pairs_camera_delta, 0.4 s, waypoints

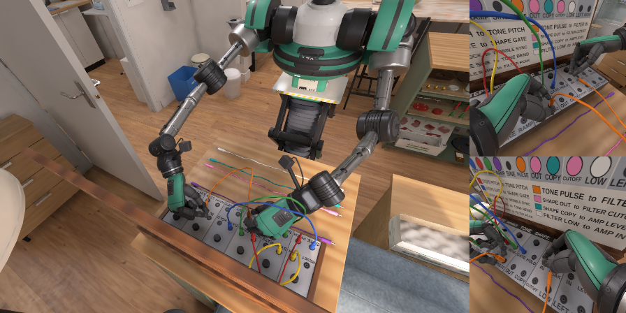R -87 159 607, 68 57 46, -28 78 -55, 0, tips 14 42 124, 17 53 126, 6 44 68, -10 41 61, -22 40 55. L 45 167 595, -41 23 88, 65 -61 46, 6, tips 15 -32 125, 16 -62 125, 6 -43 77, -10 -40 66, -21 -39 60. Base. Camera 635, -8 -67 -73

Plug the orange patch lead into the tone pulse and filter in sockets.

R: position x=+0 y=+0 z=+0 thumb thumb_x=+1 thumb_y=+4 thumb_z=-1 index index_x=+0 index_y=-4 index_z=-1 middle middle_x=+0 middle_y=+0 middle_z=+0 ring ring_x=+0 ring_y=+0 ring_z=+0 little little_x=+0 little_y=+0 little_z=+0 | L: position x=-2 y=-9 z=-9 rotation rx=-0.5 ry=-0.8 rz=+0.8 grip=+1 thumb thumb_x=+0 thumb_y=+0 thumb_z=+0 index index_x=-1 index_y=+0 index_z=+0 middle middle_x=-1 middle_y=+0 middle_z=-2 ring ring_x=+0 ring_y=+0 ring_z=+0 little little_x=+0 little_y=+0 little_z=+0 | base forward=+0 left=+0 turn_left=+0.0
